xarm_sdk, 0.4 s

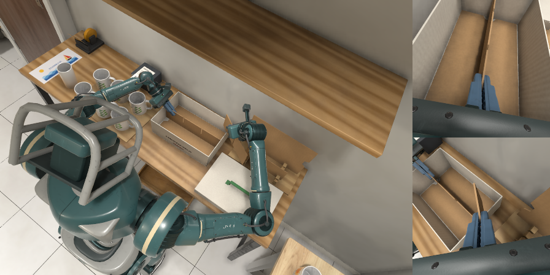R 553 -207 226, 40 49 -78, 79 -62 1, 2. L 555 94 84, -2 -73 -68, -100 4 -1, 2. Base. Camera -72 -333 1149, 48 18 -86, 51 -85 11
right.set_servo_cartesian([553.2, -207.5, 225.8, 179.3, -39.0, 52.2])
right.set_gripper_position(17)
left.set_servo_cartesian([554.5, 94.2, 84.5, -179.3, -47.3, -92.6])
left.set_gripper_position(17)
base.move(0.0, 0.0, 0.0)

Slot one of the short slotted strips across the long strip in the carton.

right.set_servo_cartesian([555.2, -150.6, 226.0, 179.2, -38.9, 34.5])
right.set_gripper_position(0)
left.set_servo_cartesian([554.8, 94.4, 84.5, -179.3, -47.3, -92.6])
left.set_gripper_position(0)
